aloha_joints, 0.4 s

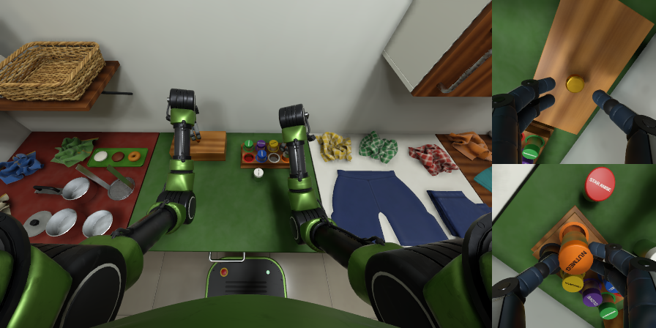R joints -9 21 104 -28 -95 -143, 604 -191 921, 0 0 -100, -79 61 0, 33, tips 0 -25 145, 12 25 146, -12 25 146. L joints -1 29 94 -14 -86 -162, 672 232 938, 0 0 -100, 94 35 0, 45, tips 0 32 145, 12 -31 146, -12 -31 147. Torso joints 573. Base. Head 0 57. Camera 104 0 1565, 54 0 -84, 0 -100 0
[-0.024, 0.510, 1.645, -0.239, -1.494, -2.823, 0.36, 0.000, 0.032, 0.145, 0.012, -0.031, 0.146, -0.012, -0.031, 0.147, -0.156, 0.368, 1.821, -0.490, -1.654, -2.502, 0.26, 0.000, -0.025, 0.145, 0.012, 0.025, 0.146, -0.012, 0.025, 0.146, 0.573, 0.000, 0.000, 0.000, 0.001, 1.002]

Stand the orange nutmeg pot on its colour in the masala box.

[-0.024, 0.510, 1.646, -0.239, -1.494, -2.823, 0.36, 0.000, 0.032, 0.145, 0.012, -0.030, 0.146, -0.012, -0.031, 0.147, -0.156, 0.354, 1.806, -0.488, -1.630, -2.489, 0.14, 0.000, -0.013, 0.141, 0.012, 0.016, 0.143, -0.012, 0.015, 0.144, 0.573, 0.000, 0.000, 0.000, 0.002, 1.003]
